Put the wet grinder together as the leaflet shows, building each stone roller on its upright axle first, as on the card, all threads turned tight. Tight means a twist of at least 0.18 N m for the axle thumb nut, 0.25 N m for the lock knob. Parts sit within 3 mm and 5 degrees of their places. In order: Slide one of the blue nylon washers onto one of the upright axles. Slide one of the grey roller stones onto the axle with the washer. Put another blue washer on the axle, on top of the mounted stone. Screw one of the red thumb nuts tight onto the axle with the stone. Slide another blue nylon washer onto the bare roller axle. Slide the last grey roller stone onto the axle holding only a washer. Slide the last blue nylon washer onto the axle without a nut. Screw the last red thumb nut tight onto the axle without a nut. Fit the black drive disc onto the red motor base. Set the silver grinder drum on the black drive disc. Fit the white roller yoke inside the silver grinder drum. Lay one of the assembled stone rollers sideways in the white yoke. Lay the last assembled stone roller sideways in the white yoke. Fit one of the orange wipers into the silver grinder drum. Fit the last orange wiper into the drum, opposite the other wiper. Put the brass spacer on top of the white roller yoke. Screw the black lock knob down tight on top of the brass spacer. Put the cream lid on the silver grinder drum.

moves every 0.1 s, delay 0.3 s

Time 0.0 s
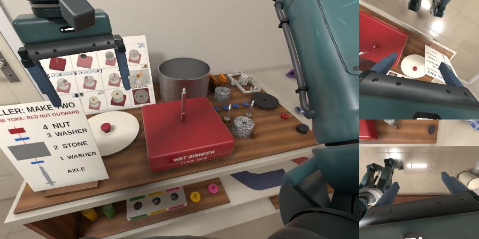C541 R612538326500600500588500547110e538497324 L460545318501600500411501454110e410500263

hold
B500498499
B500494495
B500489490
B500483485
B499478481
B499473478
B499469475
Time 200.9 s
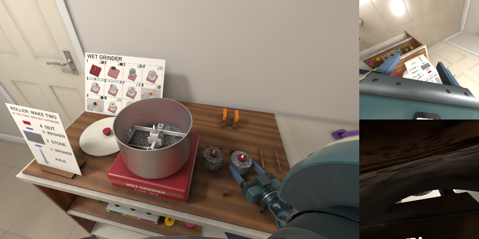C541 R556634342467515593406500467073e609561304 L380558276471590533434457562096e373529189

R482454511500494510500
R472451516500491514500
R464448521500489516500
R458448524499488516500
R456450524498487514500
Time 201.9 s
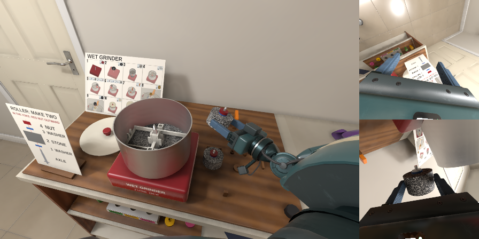C541 R531591356440504580423469444073e619540294 L380558276471590533434457562096e373529189

R446471515501480493500
R453481510502481491500
R461488507501483490500
R465492504501485490500
R469493501500486491500
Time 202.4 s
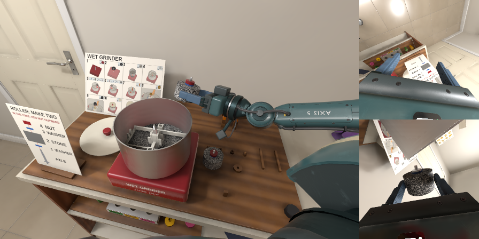C541 R504572366418507557445467424073e613545303 L380558276471590533434457562096e373529189

R475497499498488490500
R479498499497490490500e482483518
R480498499497491490500e480488517
R477501496495490486500e473483520
R474503493493488480500e463470523
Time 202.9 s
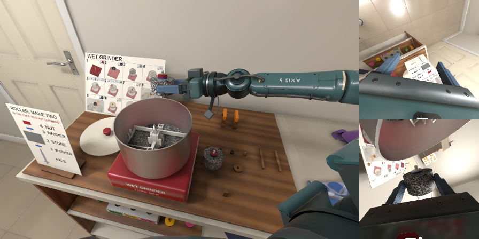C541 R486569367408525532462474411073e603540316 L380558276471590533434457562096e373529189

R475505490494488475500
R479505488495489472500
R484505486497491470500
R487504485499492470500
R489506484500492470500
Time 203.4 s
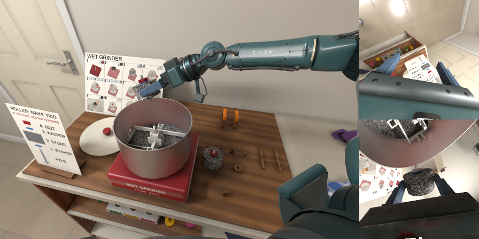C541 R474571365417556510473476407073e587527327 L380558276471590533434457562096e373529189

R491507484500493469500
R494508484500494469500
R496509485500495469500
R498513487500497471500e440492493
R500518490501498474500e445499492
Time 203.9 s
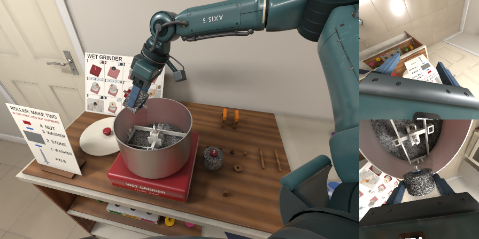C541 R467575357460592498476487404073e558510331 L380558276471590533434457562096e373529189

R501523494501499481500e462512498
R501527497500500489500e478521504
R501528499500500495500
R501526499
R500517499500500500500
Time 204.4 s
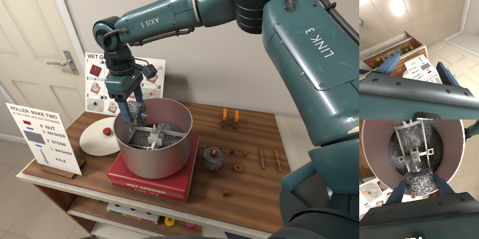C541 R466584351509600497478499402073e530509329 L380558276471590533434457562096e373529189

R500509500
hold
R500500500
hold
hold
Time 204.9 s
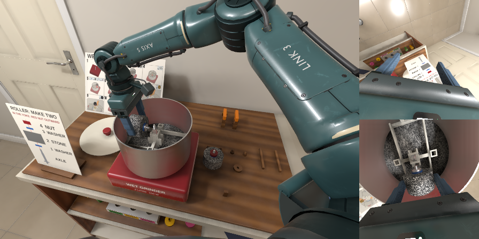C541 R466595351513599497478500402073e527516331 L380557276471590533434457562096e373529189

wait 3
R500501500
R501505500
R501510500
R501513500
R500514499
R500512499
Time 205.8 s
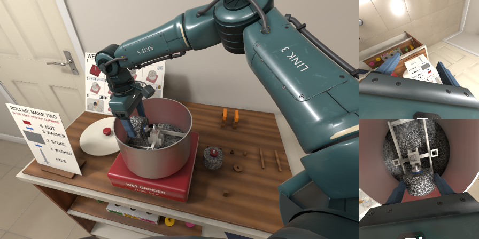C541 R466597351513599497478500402073e527517331 L380557276471590533434457562096e373529189

R500510500e500512504
R500509500e501512504
R500505500e502508503
R500502500e500503501
hold
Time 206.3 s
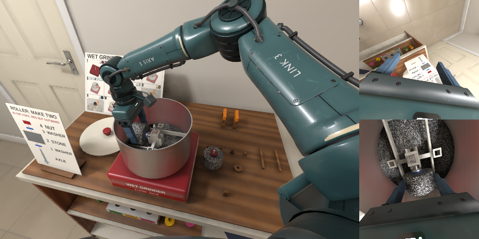C541 R466605351513599497478500402073e526521332 L380558276471590533434457562096e373529189

hold
hold
R500499499500500500510
R500499499500500500505
hold
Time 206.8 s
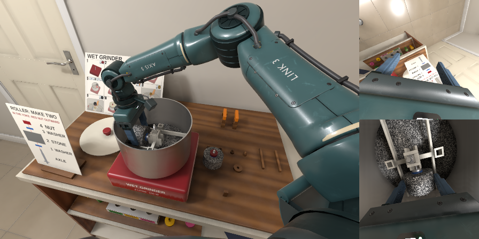C541 R466607351513599497478500402073e526524333 L380558276471590533434457562096e373529189

hold
R500500500
R500498500
R500491500
R500482500
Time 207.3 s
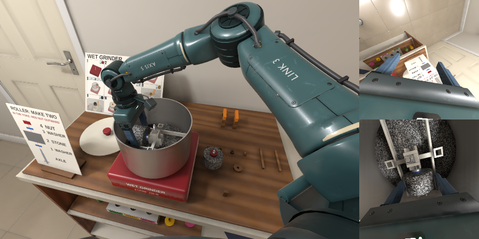C541 R466607351513599497478500402078e526523333 L380558276471590533434457562096e373529189

R501474501499498502500
R504470501497494505500
R510469504495488510500
R518470507492482516500
R527472511491478521500
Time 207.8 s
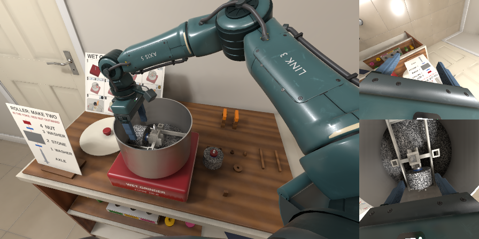C541 R467598351511599497480499402078e528520333 L380558276471590533434457562096e373529189

R537475515492477524500
R545480516494480526500
R550485516496483526500e573521490
R553492515497487526500e567522484
R553500512496491525500
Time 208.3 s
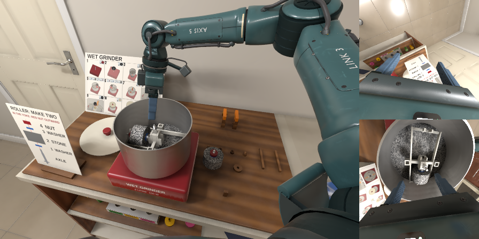C541 R480583356481597483518486403078e555520335 L380558276471590533434457562096e373529189

R552512508495495524500
R549523504495498522500
R546532499494501519500
R542538495494504517500
R539542491493506515500
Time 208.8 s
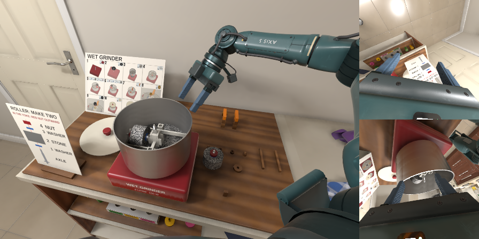C541 R508583363444577470539493408078e589533327 L380558276471590533434457562096e373529189

R538544489493507514500
R537545488494508514500
R536546486494509513500
R532546484496511513510
R528546483498512513500
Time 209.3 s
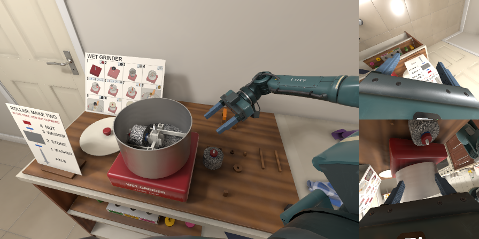C541 R529605359421553469532493406078e604545315 L380558276471590533434457562096e373529189

R522542485500512514500
R513536487503512514500e494520502
R505525491504510512500
R500513495503506507500
R499506498502502504500
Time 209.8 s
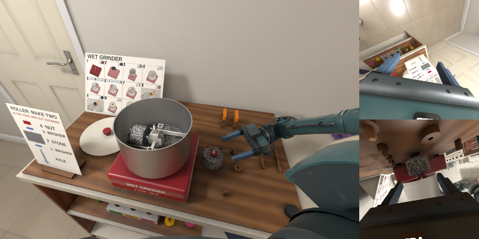C541 R544628351406530484515495401088e607554311 L380557276471590533434457562096e373529189

hold
R499500500500500500500
hold
hold
hold
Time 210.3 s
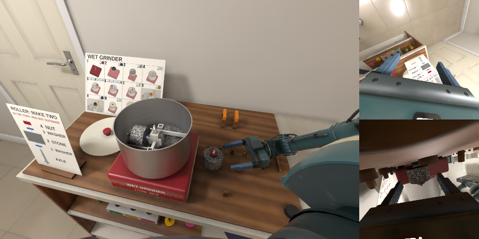C541 R545634349402521493507500400088e605560311 L380558276471590533434457562096e373529189

R498500501
R495500501
R489502501500500501500
R485503500
R482504499
R482503499
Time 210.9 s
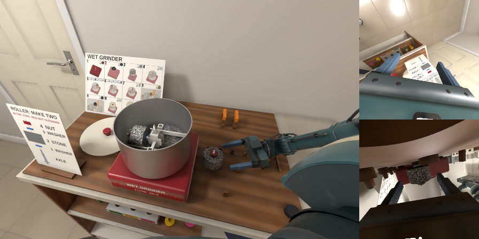C541 R544634349403521493507499400088e605559311 L380558276471590533434457562096e373529189

R483503499
R487503499
R491502499
R496502500
R498501500
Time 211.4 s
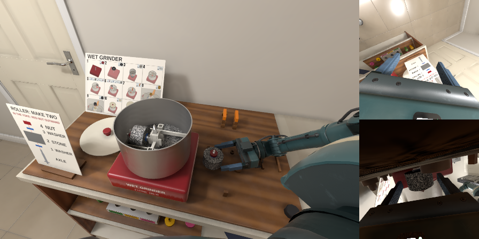C541 R535635349402521493507499400088e603561313 L380558276471590533434457562096e373529189

hold
R500500500500500500460
R501500500500500500460
R500500500500500500460
R500500500500500500460
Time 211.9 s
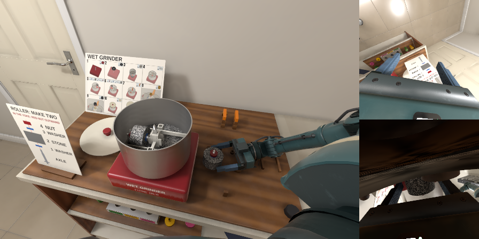C541 R532636349402521493507499400088e602562313 L380558276471590533434457562096e373529189

R500500500500500500490
R500500500500500500490
R500500500500500500490
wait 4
R500498500
R500496500
R500489500499501500500
R500481501497502500500
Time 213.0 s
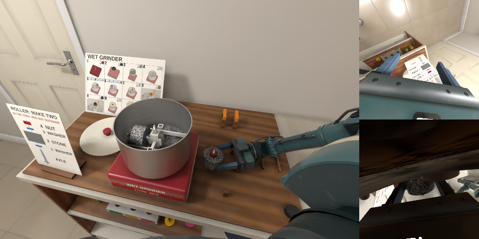C541 R532636349402521493507500400073e602562313 L380558276471590533434457562096e373529189

R499475502492507500500
R498471504485512500500
R497468508477518501500
R496465511471523501500
R494461513469526503500
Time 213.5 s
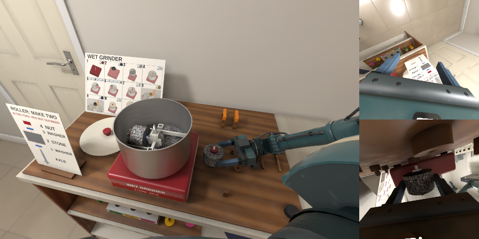C541 R532630349403522496502494400073e606557311 L380558276471590533434457562096e373529189

R492457514468527505500
R490453515468527508500
R489451515468527510500
R487449514468526511500
R484447512469525512500
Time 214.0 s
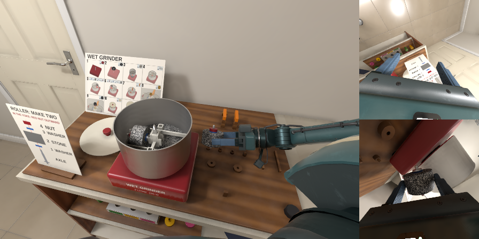C541 R530612355407525525465447423073e616545300 L380558276471590533434457562096e373529189

R480446510468524512500
R477449506467523512500
R473458501465521511500
R470467495464519510500
R467480489463517506500
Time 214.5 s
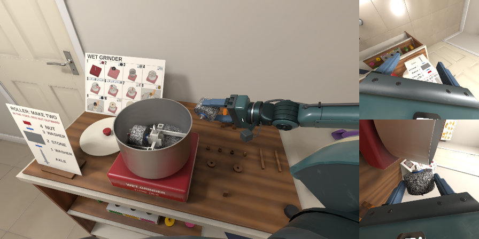C541 R522585362421533551455411488073e620538291 L380558276471590533434457562096e373529189

R466490486463516503500
R467500484464517500500
R471508483467517496500
R476514482469518493500
R481519482470519491500
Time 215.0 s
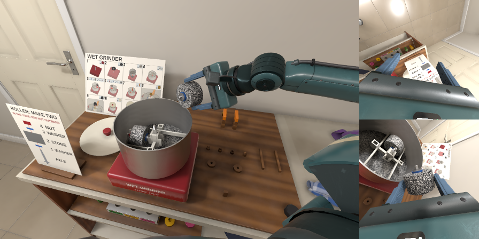C541 R506571359433559546474424559073e612542305 L380558276471590533434457562096e373529189

R487523484472521488500
R492526485474522486500
R496527488478522486500
R499527490482520488500
R500525493487514491500
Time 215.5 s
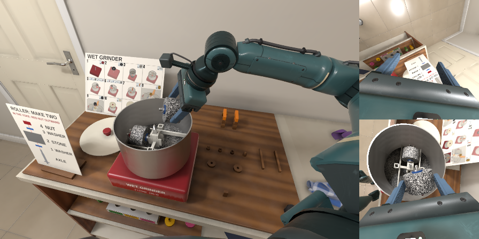C541 R494580350457587523495473596073e591545326 L380558276471590533434457562096e373529189

R500522496493508495500
R501514499
R501507500500501500500
hold
R500499499500500500500
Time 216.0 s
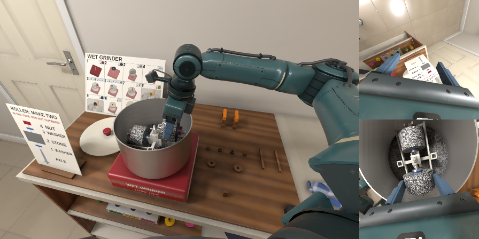C541 R493594345479598505522500598073e578548332 L380558276471590533434457562096e373529189

hold
R500498500
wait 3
R500502500
R500506500
R500510499
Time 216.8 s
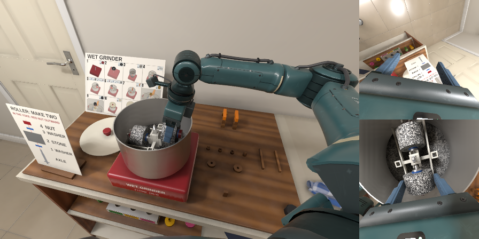C541 R493596345479598505523500597073e578549332 L380558276471590533434457562096e373529189

R500512499
R501513499
R501513500e499501500
R500511500
R500508500
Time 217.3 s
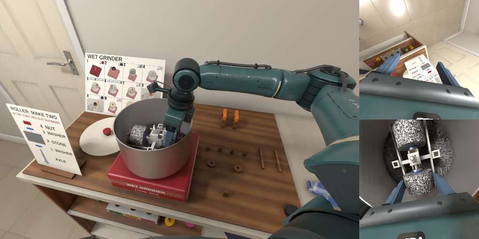C541 R493601345479598505523500597073e579551332 L380558276471590533434457562096e373529189

R500505499
R500502500
hold
hold
hold
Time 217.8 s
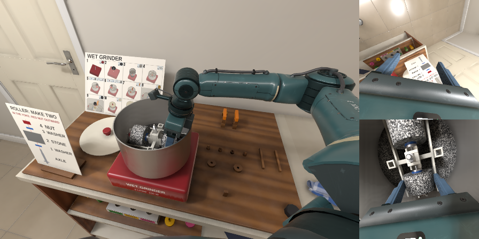C541 R493607345479598505523500597073e579552331 L380557276471590533434457562096e373528189

R500500499500500500510
R500500499500500500505
hold
hold
R501499500
R501497500
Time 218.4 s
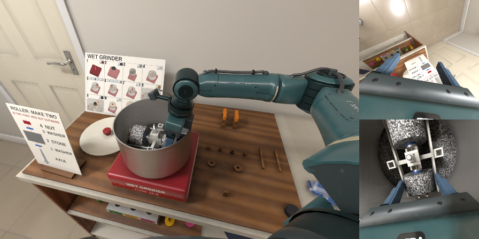C541 R493607345479598505523500597078e579552332 L380557276471590533434457562096e373529189

R500492500
R500484500
R501475502500498500500
R504467504501494499500
R509462510502488499500
R517461517503481498500
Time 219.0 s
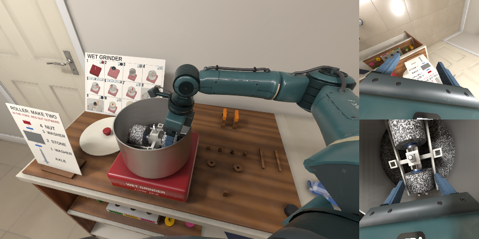C541 R493603345479598505523500597078e579551332 L380557276471590533434457562096e373529189

R525466525504477498500
R534476532505477498500
R540489536504479497500
R543502538504480496500e519495490
R543514537504481495460
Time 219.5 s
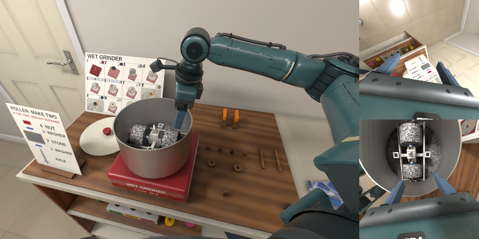C541 R500584352480598504497495600078e582544331 L380557276471590533434457562096e373529189

R544521537505482495460
R544526535505482495460
R544528535505482495463
R544530533505481494500
R544531532506481494500
